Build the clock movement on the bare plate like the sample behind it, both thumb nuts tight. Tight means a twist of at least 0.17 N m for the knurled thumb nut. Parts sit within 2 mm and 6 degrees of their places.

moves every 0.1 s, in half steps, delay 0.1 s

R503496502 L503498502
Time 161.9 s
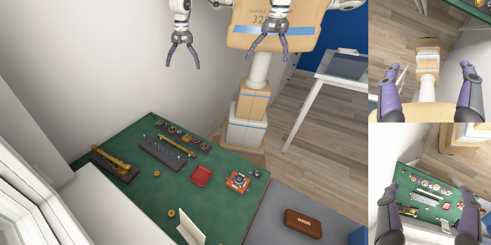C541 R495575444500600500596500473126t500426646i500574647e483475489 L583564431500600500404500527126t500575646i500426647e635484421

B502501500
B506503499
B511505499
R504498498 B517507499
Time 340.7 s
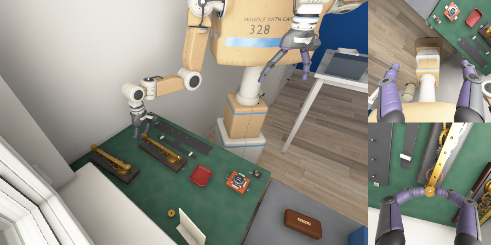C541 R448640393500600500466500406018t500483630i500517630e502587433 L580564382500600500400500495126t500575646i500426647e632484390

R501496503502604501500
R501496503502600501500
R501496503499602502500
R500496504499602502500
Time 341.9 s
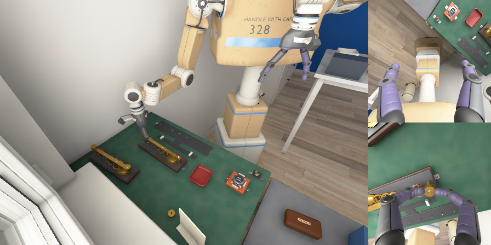C541 R448640393500600501459500591017t500483630i500517630e495586437 L580564382500600500400500495126t500575646i500426647e632484390

R501496503500552500500
R501496503500548500500
R501496503500536500500
R501496503500522500500
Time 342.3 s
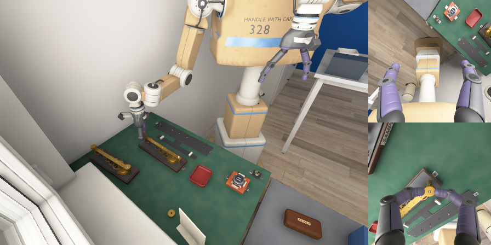C541 R448640393500600500496500600017t500483630i500517630e493586437 L580564382500600500400500495126t500575646i500426647e632484390

R501496503500518500500
R502496501500500500500
hold
hold
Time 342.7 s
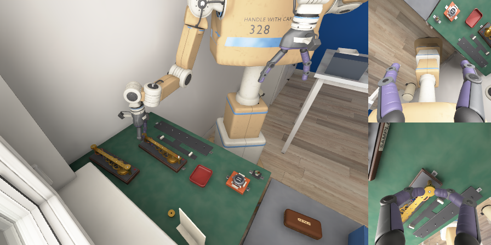C541 R448640393500600500502500600017t500483630i500517630e492585437 L580564382500600500400500495126t500575646i500426647e632484390

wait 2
R501496503500502500500
R501496503500514500500
R501496503500528500500
R502496501500534500500
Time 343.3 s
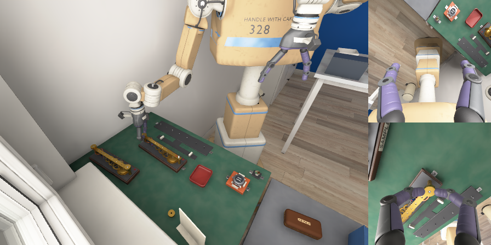C541 R447640393500600500506500600017t500483630i500517630e492585437 L580564382500600500400500495126t500575646i500426647e632484390

R502496501499532502500
R502496501499520502500
hold
hold
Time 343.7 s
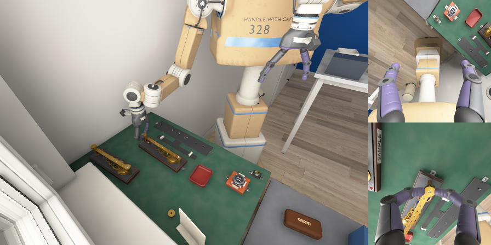C541 R447640393500600500525500597017t500483630i500517630e491585437 L580564382500600500400500495126t500575646i500426647e632484390

Rt500511493i500483491
Rt500504498i500493498
Rt500499500i500501500
Rt500496500i500503500
Rt500494500i500504499
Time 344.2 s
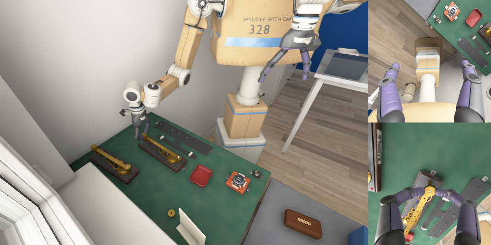C541 R447640393500600500526500596019t500483630i500518631e491585437 L580564382500600500400500495126t500575646i500426647e632484390

Rt500494500i500505499
R502496504t500497500i500504500
Ri500502500
hold
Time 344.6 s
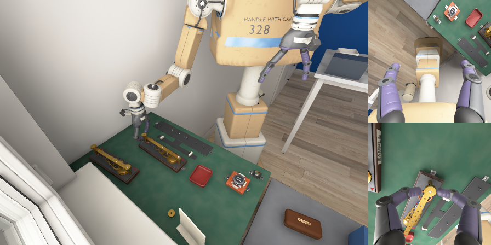C541 R447640393500600500527500596030t500476630i500523630e491585437 L580564382500600500400500495126t500575646i500426647e632484390

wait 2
R503492502
R503486502500498500500
R501478503500488500500
R502474501500476500500
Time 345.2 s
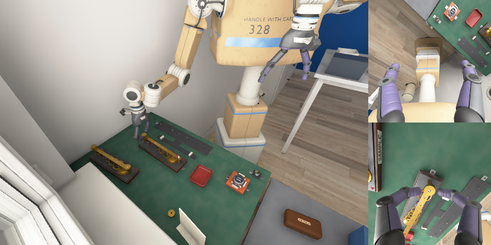C541 R448639393499600500526500596031t500476630i500523630e490585438 L580564382500600500400500495126t500575646i500426647e632484390

R502478501500452500500
R502484501501430498500
R503490502499416497500
R503496502498412499500
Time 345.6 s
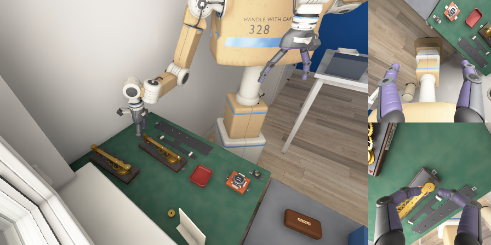C541 R447635393500600501492499600031t500476630i500523630e489585440 L580564382500600500400500495126t500575646i500426647e632484390

R502498504500412500500
R501496503500410500500
R502496501498414499500
R502496501498422499500
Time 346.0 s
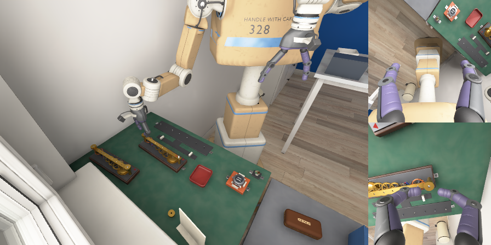C541 R447635393500600501438499578031t500476630i500523630e493586439 L580564382500600500400500495126t500575646i500426647e632484390

R503498502498440499500
R503498502499464502500
R502496501499484502500
R501496503
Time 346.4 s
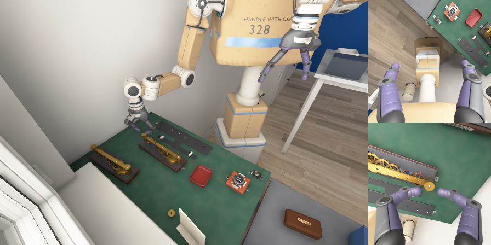C541 R448635393500600500407500536031t500476630i500523630e496586438 L580564382500600500400500495126t500575646i500426647e632484390

R502496504500500500500
hold
B500499501
B501495511
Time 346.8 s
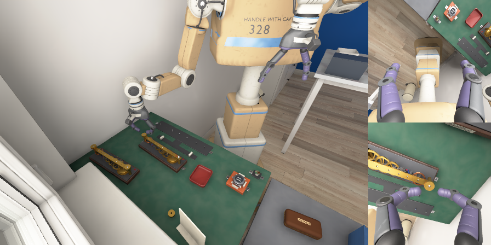C541 R448634393500600500406500533031t500476630i500523630e496586439 L580564382500600500400500495126t500575646i500426647e632484390

B503488527
B504480544
B505475555
B506474557
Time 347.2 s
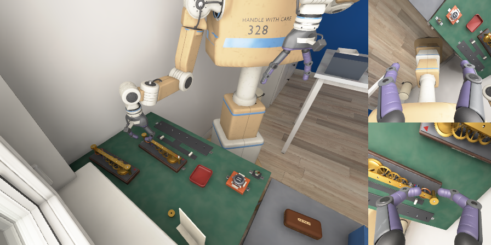C541 R448634378500600500403500524031t500476630i500523630e492586430 L581564381500600500401500485126t500575646i500426647e631484392

B506476553
B504481543
B502489525
R504494505
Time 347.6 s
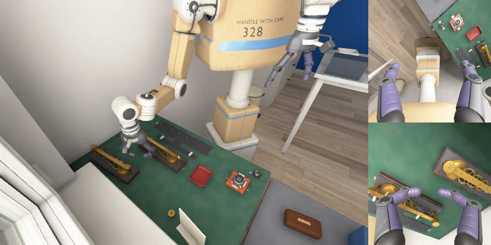C541 R450635358500600500401500511031t500476630i500523630e487586414 L581564378500600500404500472126t500575646i500426647e631484397

hold
hold
hold
hold
